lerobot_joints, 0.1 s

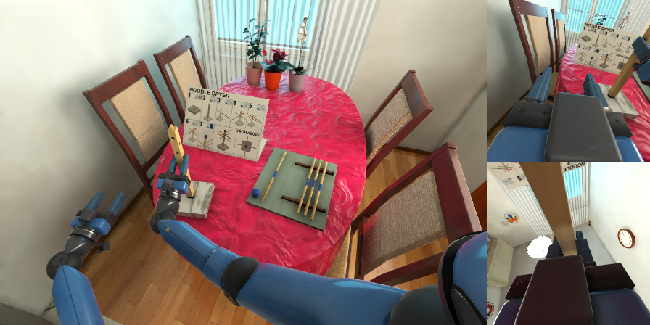R joints -38 37 46 -114 -64 -72, 715 52 242, 88 -35 31, 36 93 0, 27. L joints 24 7 92 81 -45 -77, 656 298 176, 93 -36 0, -36 -93 0, 62. Torso joints 610. Base. Head -14 45. Camera 110 -20 782, 69 -18 -70, -25 -97 0
{"right_j1.pos": -38.3, "right_j2.pos": 36.6, "right_j3.pos": 46.4, "right_j4.pos": -114.3, "right_j5.pos": -64.0, "right_j6.pos": -72.2, "right_grip.pos": 29, "left_j1.pos": 23.8, "left_j2.pos": 7.1, "left_j3.pos": 92.2, "left_j4.pos": 80.6, "left_j5.pos": -45.4, "left_j6.pos": -76.7, "left_grip.pos": 66, "t1.pos": 610.1, "forward.pos": 0.0, "left.pos": 0.0, "turn_left.pos": 0.0, "pan.pos": -14.3, "tilt.pos": 44.7}

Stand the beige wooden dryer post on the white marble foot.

{"right_j1.pos": -38.2, "right_j2.pos": 36.9, "right_j3.pos": 45.6, "right_j4.pos": -114.9, "right_j5.pos": -64.3, "right_j6.pos": -71.5, "right_grip.pos": 0, "left_j1.pos": 23.8, "left_j2.pos": 7.1, "left_j3.pos": 92.2, "left_j4.pos": 80.6, "left_j5.pos": -45.4, "left_j6.pos": -76.7, "left_grip.pos": 66, "t1.pos": 610.2, "forward.pos": 0.1, "left.pos": 0.1, "turn_left.pos": 0.0, "pan.pos": -14.3, "tilt.pos": 44.7}
